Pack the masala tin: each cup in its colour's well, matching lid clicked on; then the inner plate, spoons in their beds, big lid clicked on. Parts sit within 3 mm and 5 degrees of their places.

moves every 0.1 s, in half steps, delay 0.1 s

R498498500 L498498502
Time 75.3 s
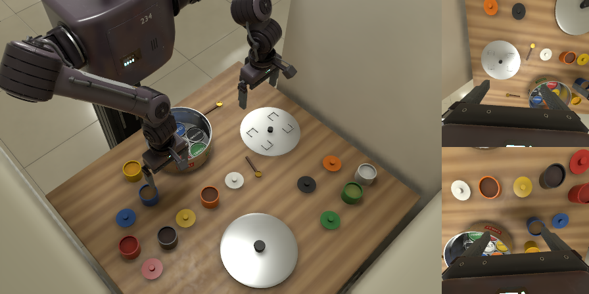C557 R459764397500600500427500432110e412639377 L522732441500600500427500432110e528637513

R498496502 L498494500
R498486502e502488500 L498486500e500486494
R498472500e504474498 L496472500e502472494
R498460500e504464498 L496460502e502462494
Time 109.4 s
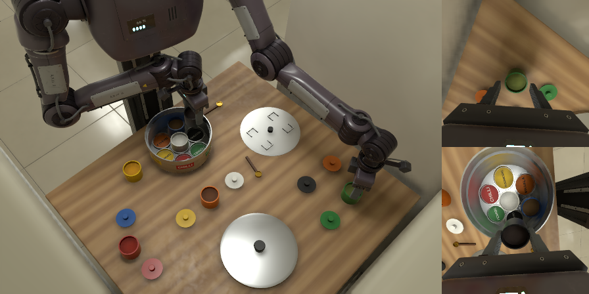C557 R475766449500600501444499583055e389723425 L594778392500600500466500406062e530710455

R498550498 L496528498
R498562500 L496530500
R498560502 L496526502
R498550502 L496520502
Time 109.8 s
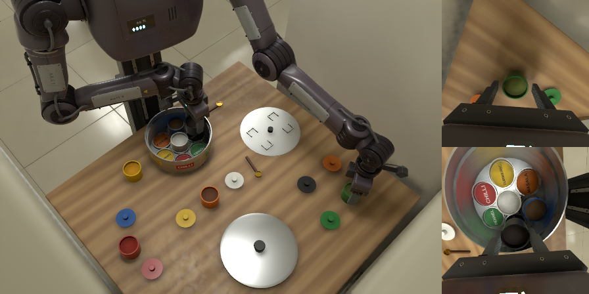C557 R475779448500600501444499583055e388723429 L594785392499600501466500406072e531709454

R498536500 L498510500
R496526500
R496516500 L496498500
L496498502
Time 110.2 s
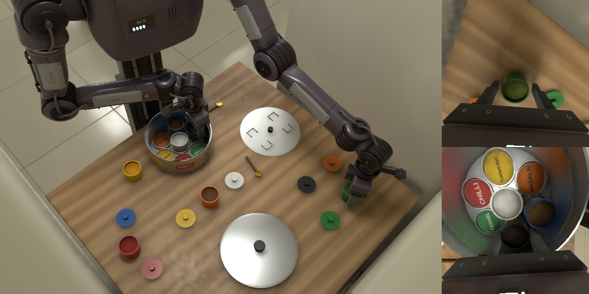C557 R475785448500600501444499583055e387723431 L594786392499600500466500406072e532708453

hold
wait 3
L494496500
hold
R498500502
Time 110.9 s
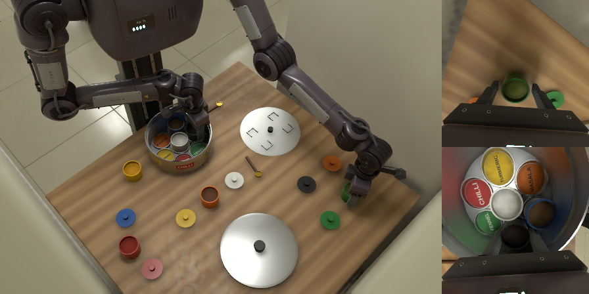C557 R475785448500600501444499583055e387723431 L594786392499600500466500406072e531709454

hold
hold
R498500502500500500510 L498496502500500500460
R498498502500500500506 L496496502500500500460
L496498502500500498460
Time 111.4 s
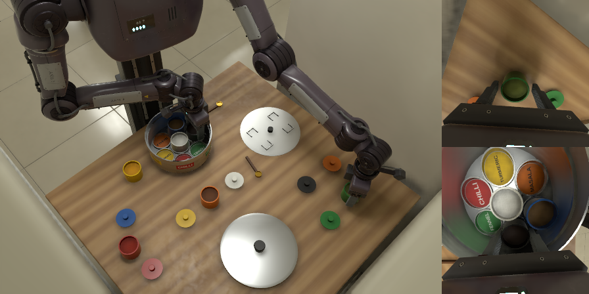C557 R475785448500600501444499583055e388723431 L594786392499600500466500406072e531709454

R498496500
R498484500
R498468500 L498494500500500500460
R498442500 L498486500500500500490
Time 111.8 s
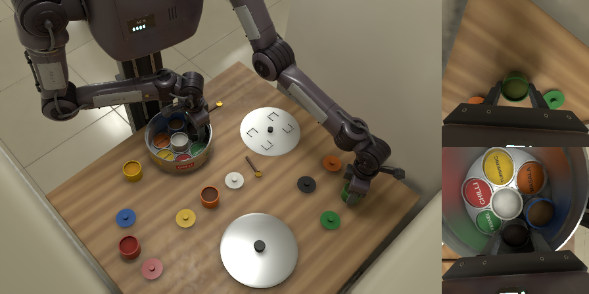C557 R475783448500600501444499583061e388723430 L594786392500600501466501406055e531709454

R496424498 L498472500498500500490
R491430488500498500500 L496448502500500500490
R485450475500496500500 L492426502500500500500
R473472447500490500500e466494506 L475430509
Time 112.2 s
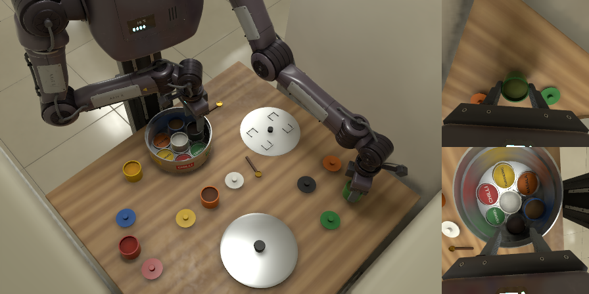C557 R475769446500600501443499582061e387722426 L594778392500600500466500406055e529711456

R461490420500486500500e451492519 L453448517
R455500408500484500500e449490527 L425466526
R455506406498482500500e458490534 L404478534502502500500
R457508406498480500500e470490544 L396488538
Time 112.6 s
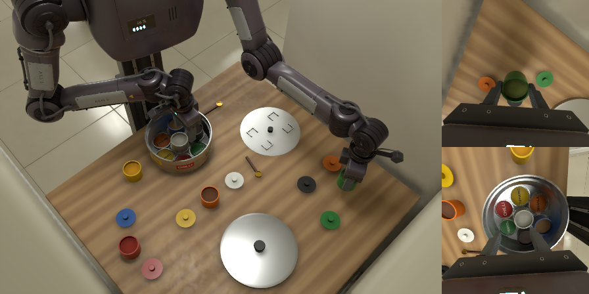C557 R467767429500600501435499576061e376720431 L582768396500600500465500406055e518719465

R459508406498478500500e485494547 L394492538500504502500
R458508404500478500500e499496548 L394494538
R458508404500476500500e513500547 L396494538500502500500
R458508404498476500500e526504541 L396494538500502500500
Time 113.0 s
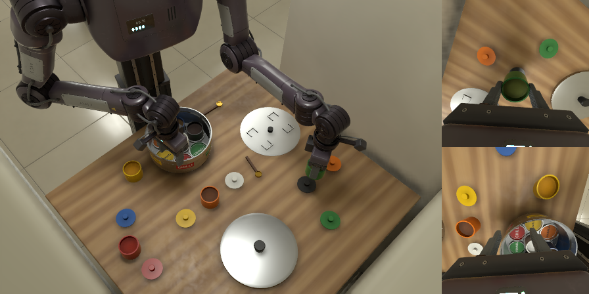C557 R457768407500600501423499564061e375719443 L559766404500600500463500407055e505724479

R458510404498476500500 L396494538502504502500e452504563
R458508404498476500500 L394494538502504502500e458500563
R459508406498478500500 L394494538
R459508406500478500500 L396494538500504500500
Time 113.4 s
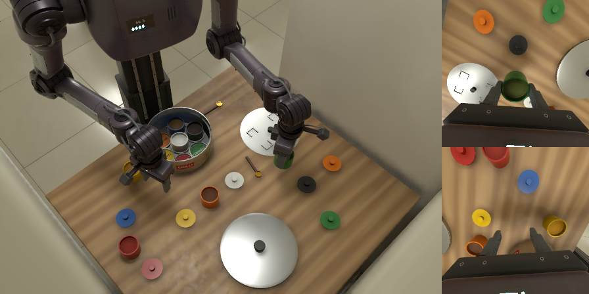C557 R448770386500600501413500549061e384721448 L536764412500600500461500408055e496724495

R458508404500478500500 L396492538
R460508404498482500500 L396494538500504502500
R461508406498484500500 L396494538
R463510414498484500500 L396492538500502500500
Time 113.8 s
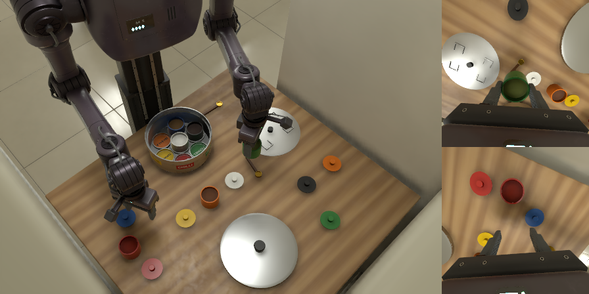C557 R439773365500600501406500535061e396724442 L513763420500600500458500409055e497720510

R468514428498488500500 L396492536500504500500
R479516455498494500500 L396494536
R491516482 L400496538500502502500
R498510498 L416502535
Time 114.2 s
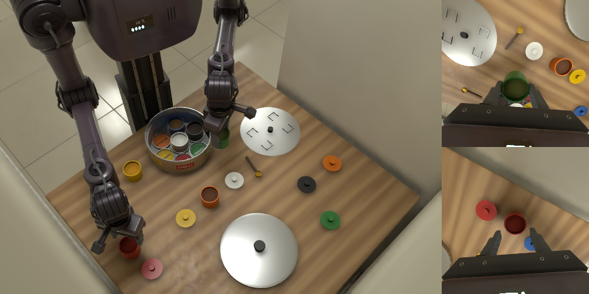C557 R433776352500600501404500528061e400724436 L490761428500600500457500410055e508717517

R500502502 L435508526
L463512514
L488512505
L498512500
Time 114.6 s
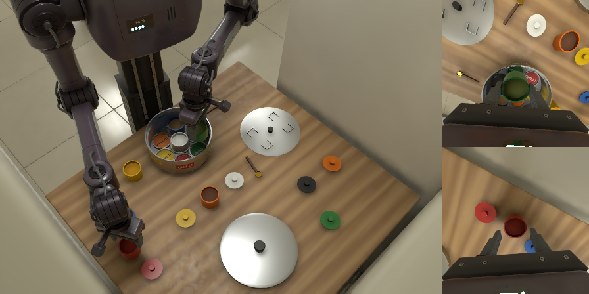C557 R433777352500600500404500528061e399724435 L479763433500600500456500410055e512717516

L500510502
L500506502
hold
hold
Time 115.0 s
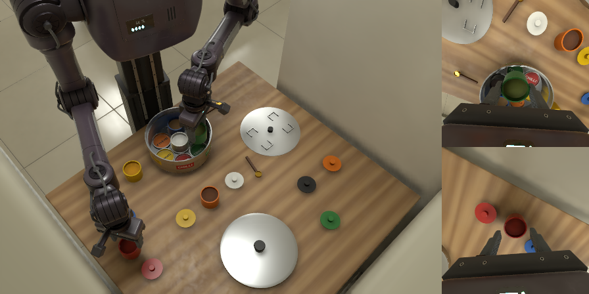C557 R433777351500600500404500528061e399724435 L478765432500600500456500410055e512717516

hold
hold
hold
L502500502
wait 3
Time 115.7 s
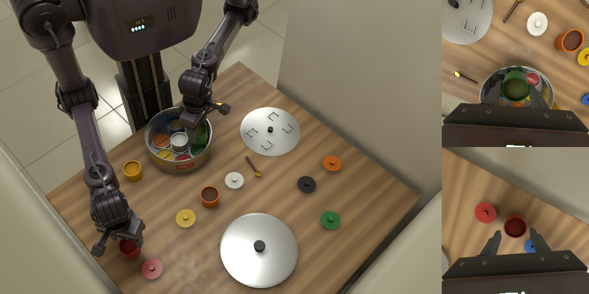C557 R433777351500600500404500528061e399724435 L479765432500600500456500410055e512717516

R498514502500500500511 L498522504500502500500
R498528502 L498546504
R498532502 L500558504
R498530502 L500562502
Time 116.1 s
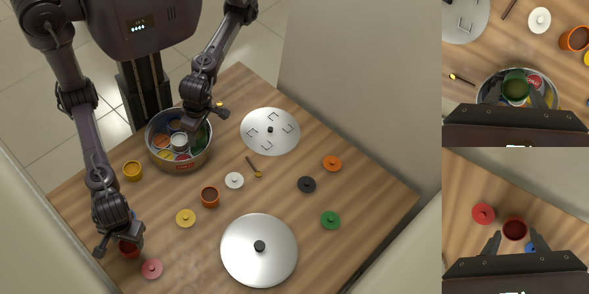C557 R433782352500600501404500528061e399724435 L479774433500600500455500410055e512716517

R500526500 L498556502
R500518500 L498542502
L500530502
L500520502
